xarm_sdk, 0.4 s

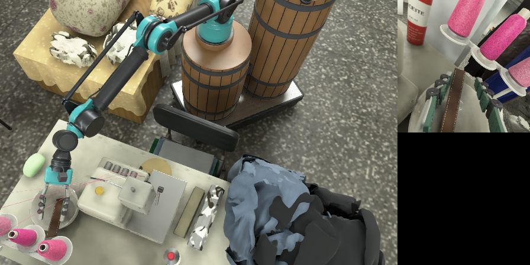R 1134 577 133, 51 76 -40, 85 -40 33, 52. Camera 788 942 1223, -20 -37 -91, -91 41 3
arm.set_servo_cartesian([1133.6, 577.0, 133.3, 140.4, -58.8, 100.2])
arm.set_gripper_position(380)

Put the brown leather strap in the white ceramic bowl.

arm.set_servo_cartesian([1119.3, 522.9, 183.8, 140.8, -58.7, 99.9])
